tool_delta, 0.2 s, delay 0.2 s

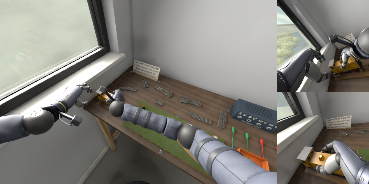R -172 524 468, -65 65 40, 52 0 85, 42, tips 15 14 125, 21 70 126, 4 71 125, -12 71 122, -27 88 110. L -245 410 366, 11 82 56, -17 57 -80, 42, tips 15 -18 124, 24 -75 125, 6 -75 126, -10 -40 66, -21 -39 59. Base. Camera 613, 0 72 70, 100 0 0

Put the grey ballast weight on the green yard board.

R503500498500500500484t501522496i500488497m500492498r500496499l500499500 L500500500500500500501t500500500i500500500m500500500r500500500l500500500 B500500500
